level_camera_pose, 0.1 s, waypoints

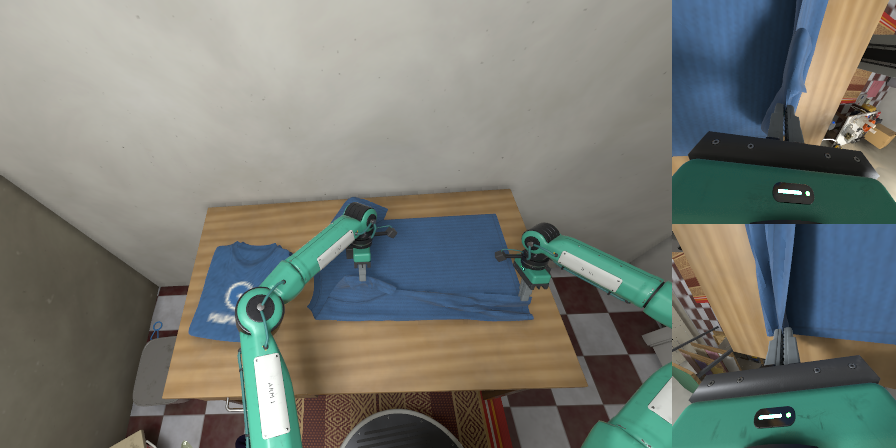R 492 990 352, 0 89 -45, -2 45 89, 3. L 8 934 410, 0 89 -45, 1 -45 -89, 4. Base. Camera 1049, -7 84 54, 100 8 0
R623748338500589455498545589003 L502733352500589455501455411004 B500500500

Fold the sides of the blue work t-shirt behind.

R623752342500585447497553585005 L502746362500587451501451413000
